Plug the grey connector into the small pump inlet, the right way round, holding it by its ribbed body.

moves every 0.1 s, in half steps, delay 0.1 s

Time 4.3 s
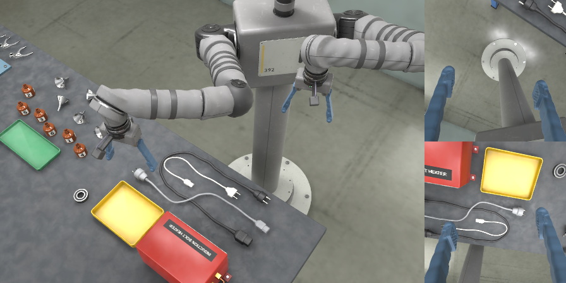C555 R429755414500600500405500532124e505715436 L561757453500600500405500532124e644704456

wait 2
Re495518495
R500500500500500500460e492530491
R498496513504498501460e494526491
R497490529511496502460
R494478560519494505462
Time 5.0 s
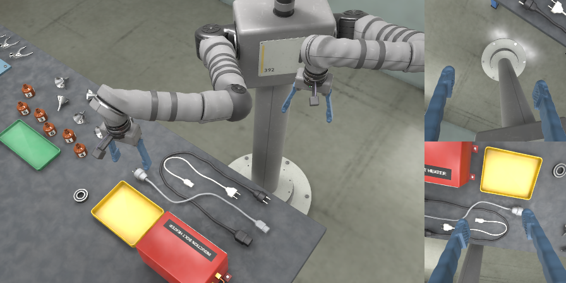C555 R429755415499600501405499532084e505719435 L561757453500600500405500532124e644704456

R493466590530490507500
R495456612538488510500
R496448622544484511500
R503444623546486508500
R509440622548486508500
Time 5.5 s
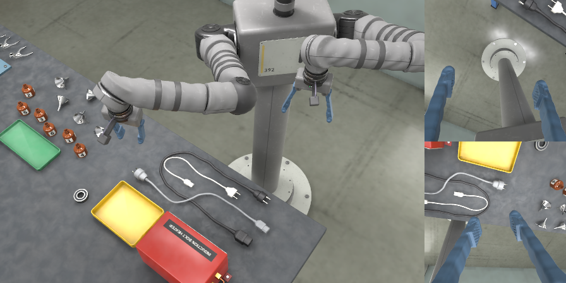C555 R428746437492596526403486521046e509713438 L561757453500600500405500532124e644704456

R518438619550488506500
R528434615550488506500
R539430609549488504500
R548428605551490501500
R557424598550492498500
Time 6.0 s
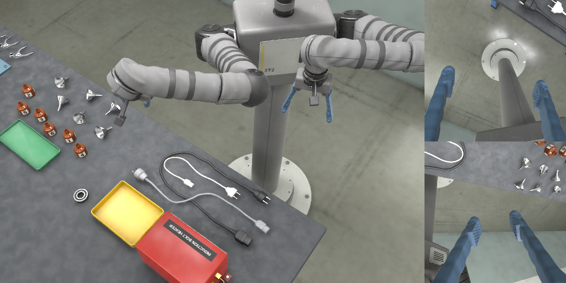C555 R433734458486584552403479508046e517710441 L561757453500600500405500532124e644704456

R564422592552494495500e548534508
R575418585550496494500e535576490
R588418574550500494500e520610476
R600420562549504490500e512614478
R610422550547508488500e507606483
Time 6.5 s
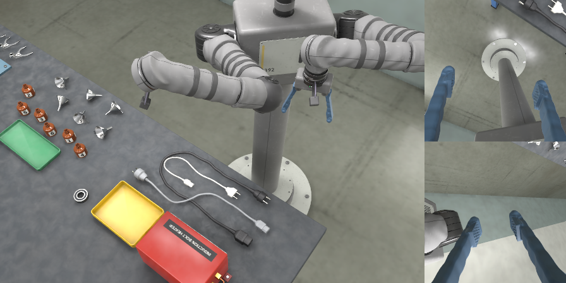C555 R450716478486560579402482497046e527724441 L561757453500600500405500532124e644704456

R620430540542512485500e506596489
R629442531534514486500e505590493
R636460522526518483500e504584497
R638476511518520485500e502580500
R626496501511520484500e494572499
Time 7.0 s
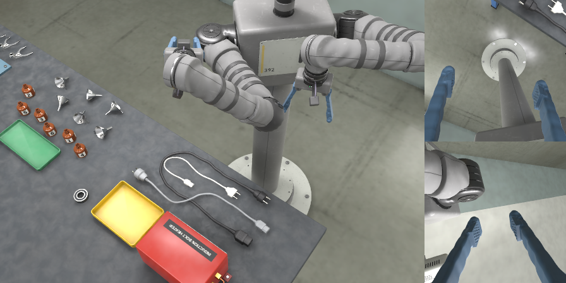C555 R474705484497542591400491501046e528739440 L561757453500600500405500532124e644704456

R607510496504520487500e472574491
R588518493498518488500e404598472
R578524491494516491500e335610459
R571538490490514491500e274604461
R569550488486512492500e265576477
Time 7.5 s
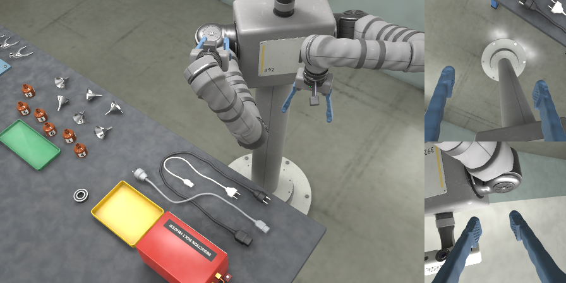C555 R496708483511542590401500513046e508761435 L561757453500600500405500532124e644704456

R565560487482512491500e288544494
R564576485476512490500e301514510
R564594483468510489500e305490521
R557610478460508489500e304466531
R548618470454506490500e320448541
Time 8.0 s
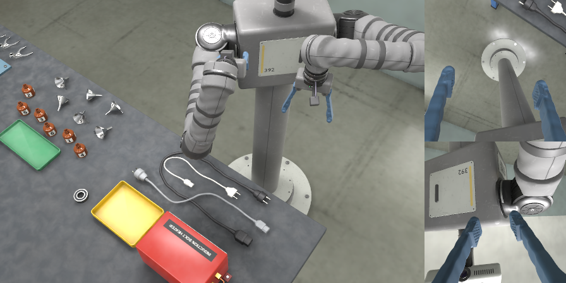C555 R508721480519554582402507518046e474766435 L561757453500600500405500532124e644704456

R536620459452502490500e338438548
R526620451452500490500e361434552
R517620444452496490500e377434553
R508618438452494492500e403450551
R502616431452492492500
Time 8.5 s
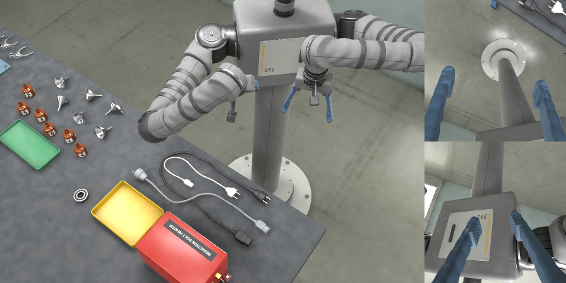C555 R515746472522577560403519512046e443754444 L561757453500600500405500532124e644704456

R501614423450490492500
R504610416452486492500
R509604411452484492500
R515598408454482492500
R521594407454480492500
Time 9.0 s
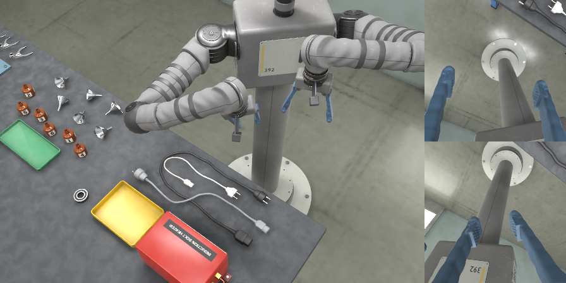C555 R517771453523592532404526493046e431751452 L561757453500600500405500532124e644704456

R522588405454478492500e499524504
R524584405456476493500
R524580405456474493500
R522580405458474493500
R520576405458474493500
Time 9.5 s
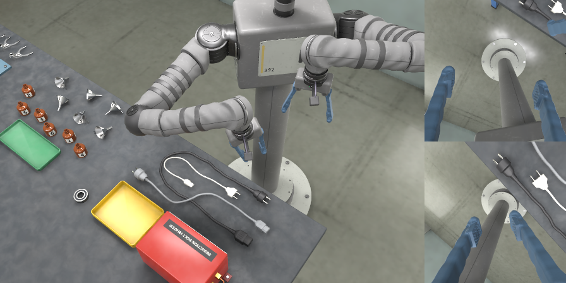C555 R521788435524597509408525471046e431755453 L561757453500600500405500532124e644704456

R516576404458474493500
R514572404458472493500e488514514
R512572407458472493500e484504515
R511568407461470495500e482496513
R509566409461470495500e482478511
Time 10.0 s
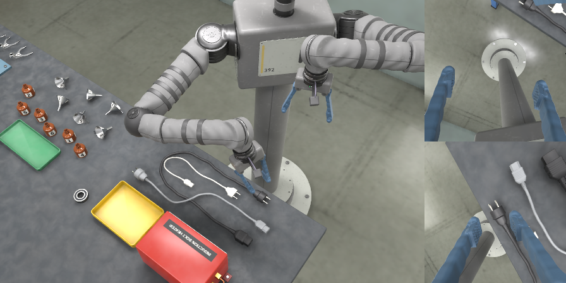C555 R524805414529595485418516444046e429759455 L561757453500600500405500532124e644704456

R505562410462470494500e481452507
R502560415462470494500e484430501
R498548427469474495500e490430500
R497538444475480496500e495444497
R496522464483488497500e498466498
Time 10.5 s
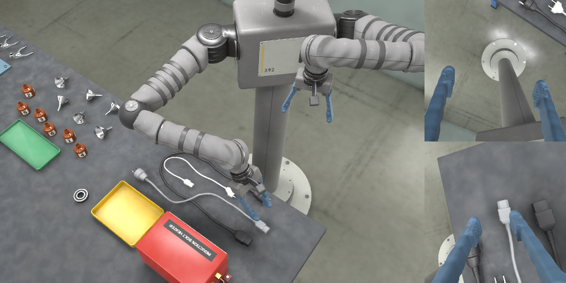C555 R524816397536588470432502427046e427748455 L561757453500600500405500532124e644704456

R499510482
hold
hold
hold
R500506500
R500516500
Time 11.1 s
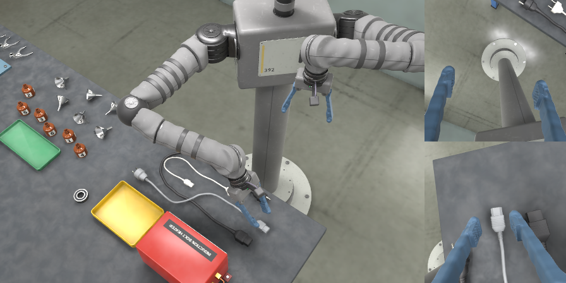C555 R524818395537587467434500425046e427746455 L561757453500600500405500532124e644704456

R500530498
R500542498
R498548498
R496550499
R496542499
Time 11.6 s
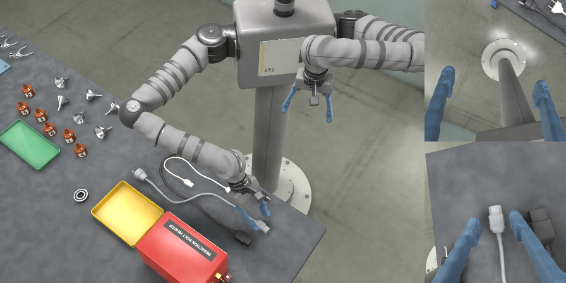C555 R524825395537587467434500425046e428749455 L561757453500600500405500532124e644704456

R498532498
hold
R500508500
hold
hold
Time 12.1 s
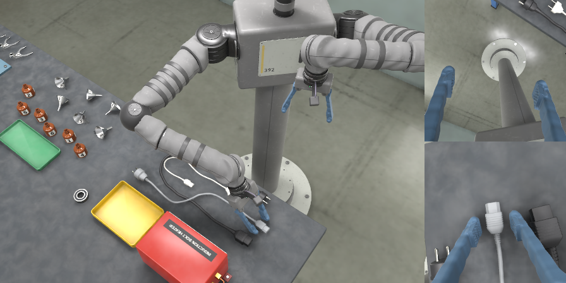C555 R523830395537587467434500425046e428752455 L561757453500600500405500532124e644704456

hold
R500500500500500500460
R500500500500500500460
R500500500500500500460
R500500500500500500461
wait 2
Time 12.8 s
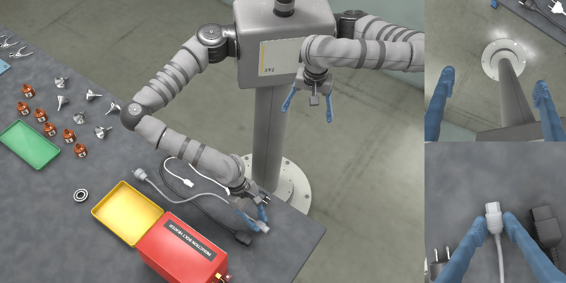C555 R523830395537587467434500425025e428752455 L561757453500600500405500532124e644704456

R500492500
R500480500
R498456500
R496432501500504500500
R490420500500512500500
R479420497500522500500
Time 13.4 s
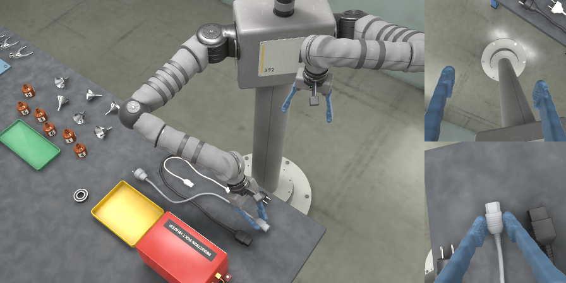C555 R523824395537587467434500425025e427749455 L561757453500600500405500532124e644704456

R469432497502532500500
R459446497502540500500
R455454498500544500500
R455458500500546500500
R453460498500548502500
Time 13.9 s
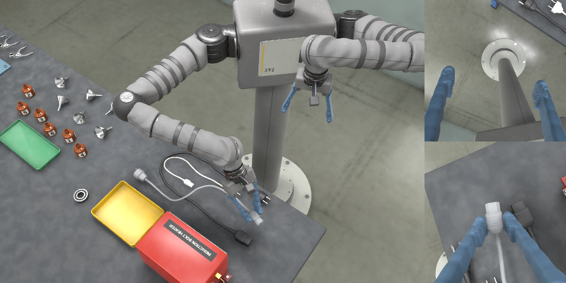C555 R516810394528586458417500445025e423742459 L561757453500600500405500532124e644704456

R453464498500548502500
R453470498500548502500
R453482500500548500500
R453492500500548500500
R453500500500546500500
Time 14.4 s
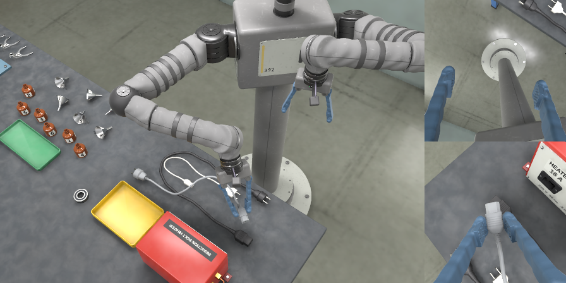C555 R506803394512587451403500476025e422739460 L561757453500600500405500532124e644704456

R453502500500546502500
R453502500500548502500
R453502500500548502500
R453504500500548500500
R453504500500546500500
